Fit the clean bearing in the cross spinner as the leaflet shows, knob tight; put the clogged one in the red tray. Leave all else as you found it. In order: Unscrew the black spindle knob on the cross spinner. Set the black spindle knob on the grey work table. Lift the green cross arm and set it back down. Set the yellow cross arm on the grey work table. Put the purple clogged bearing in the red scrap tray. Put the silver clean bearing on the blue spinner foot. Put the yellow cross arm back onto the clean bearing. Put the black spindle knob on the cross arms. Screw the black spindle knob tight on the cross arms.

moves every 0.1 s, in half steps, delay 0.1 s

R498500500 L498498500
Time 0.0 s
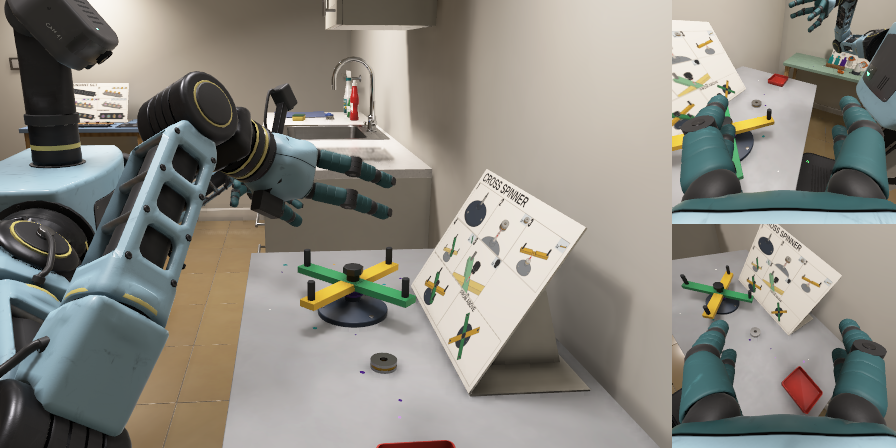C517 R498540415561550562578475442112t519434631i519566631m481566631r481434631e451560322 L464566528537515408409488461112t519566631i519434631m481434631r481566631e384595550

R498494500 L498494500
R498484500e500486500 L498484500e500484500
R498468498e498468500 L498468498e500468500
R498452498e498454500 L498452498e500454500
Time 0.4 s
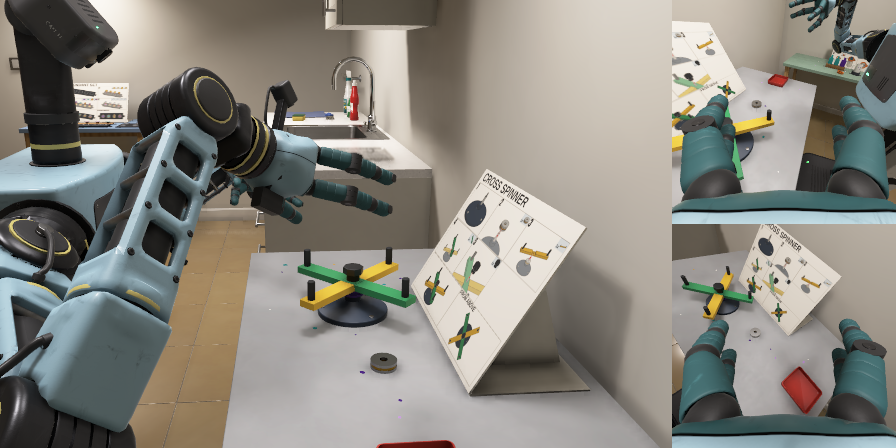C517 R498539415561550562578475442112t519434631i519566631m481566631r481434631e451559322 L465565528537515408409487461112t519566631i519434631m481434631r481566631e384595550

R496438497e508446503 L496438497e502446502
R496436499e509444506 L498436500e504444503
R498438500e508444503 L498438500e502442502
R498444500e502446500 L498444500e500444500
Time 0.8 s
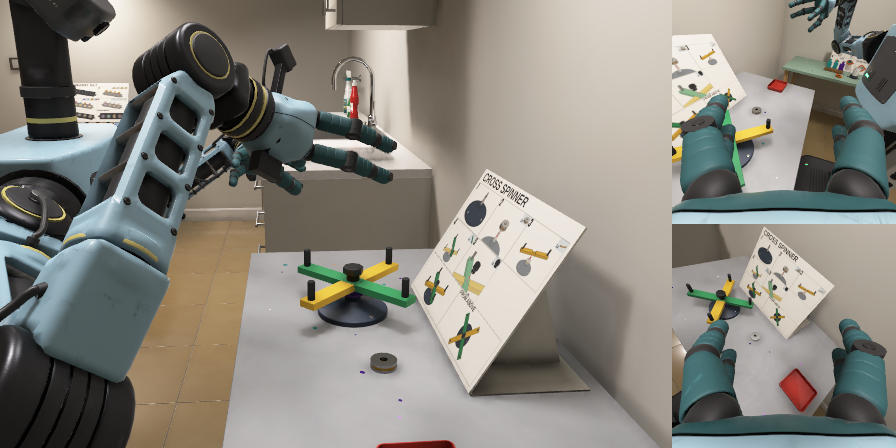C517 R498529415561550561578475442112t519434631i519566631m481566631r481434631e452551323 L464555528537515408409488461112t519566631i519434631m481434631r481566631e384586551

R498444500e500446500 L498444500e500444500
R498444500e500444500 L498444500e500444500
R498444500e498444500 L498444498e500444500
R498444498e500444500 L498444498e500444500
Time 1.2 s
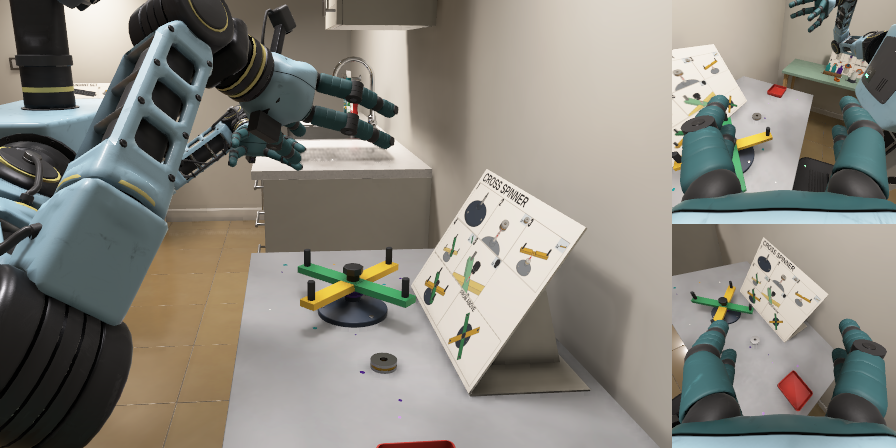C517 R498519415561550561578475442112t519434631i519566631m481566631r481434631e452541323 L464545528537515408409488461112t519566631i519434631m481434631r481566631e385577551

R498446498e498446500 L498446498e500446500
R498452498e492448497 L498452500e498450498
R498466500e489456494 L498466500e497460495
Re491474494
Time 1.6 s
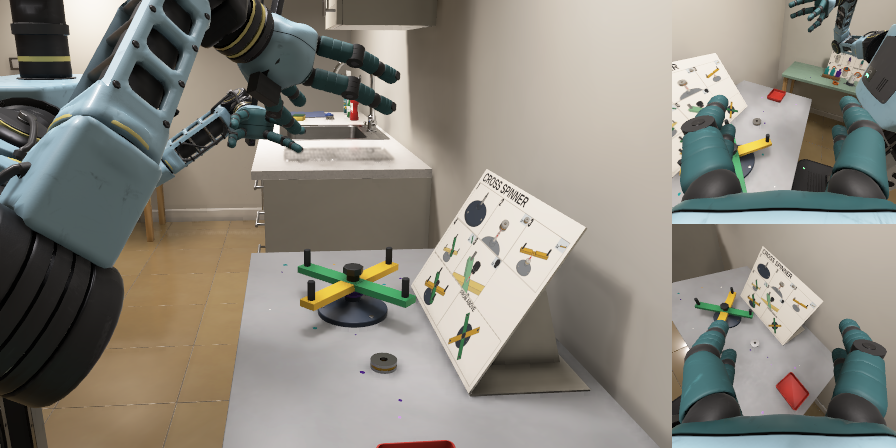C517 R498510415561550562578476442112t519434631i519566631m481566631r481434631e452532323 L465536528537515408409487461112t519566631i519434631m481434631r481566631e384567551

hold
hold
hold
B500502500
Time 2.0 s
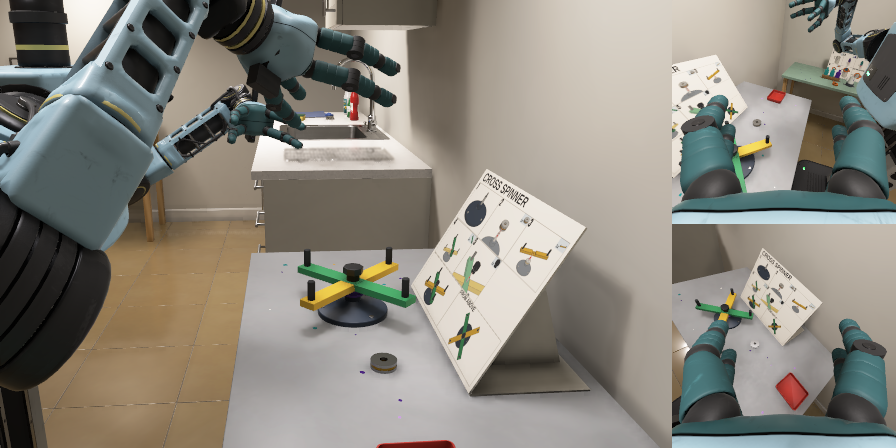C517 R498509415561550561578475442112t519434631i519566631m481566631r481434631e451529322 L465535528537515408409487461112t519566631i519434631m481434631r481566631e384564550

B499509500
B498521500
B497534500
R494496513 B497545500
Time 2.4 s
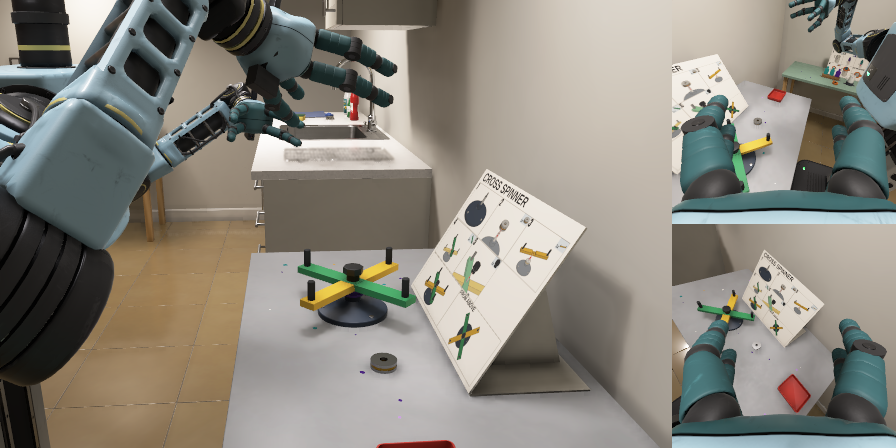C517 R498510417561550562578476442112t519434631i519566631m481566631r481434631e450529326 L464535530537516408409488461112t519566631i519434631m481434631r481566631e383564554

B496552500
B495557500
B495559500
B496557500
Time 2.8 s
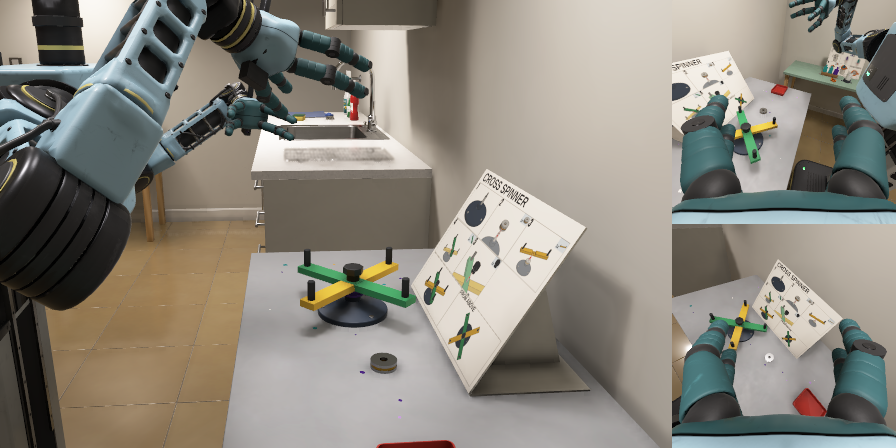C517 R492509440561550562578475442112t519434631i519566631m481566631r481434631e445529347 L459535553537515408409487461112t519566631i519434631m481434631r481566631e378564575

B496553500
B496546500
B497537500
L497496491 B498525500
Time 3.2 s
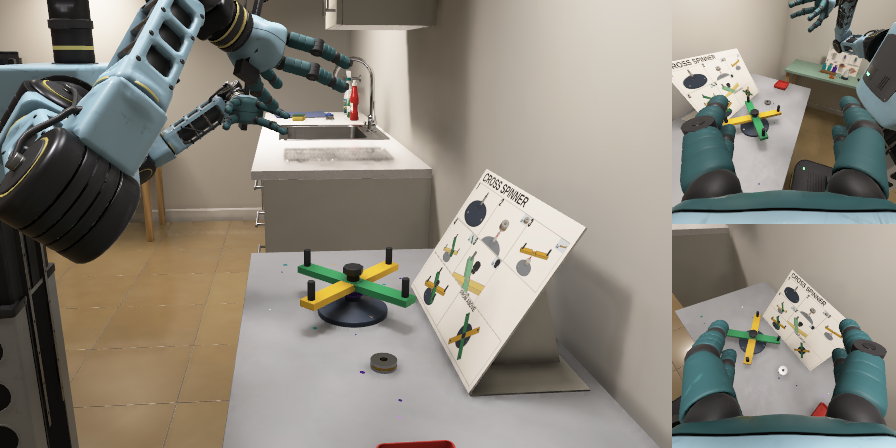C517 R486509465561550561578475442112t519434631i519566631m481566631r481434631e439529370 L453535578537515408409487462112t519566631i519434631m481434631r481566631e373564598

B499512500
hold
hold
hold
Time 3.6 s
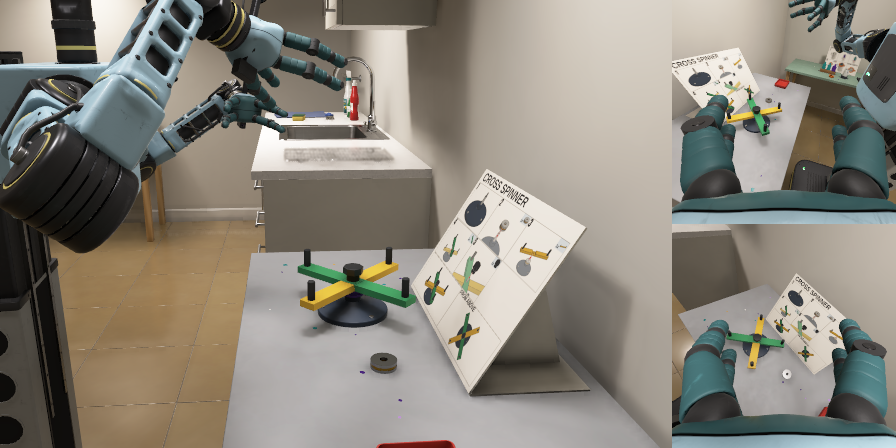C517 R485509469561550561578475442112t519434631i519566631m481566631r481434631e437529376 L452535582537516408409488461112t519566631i519434631m481434631r481566631e371564605

hold
hold
hold
hold
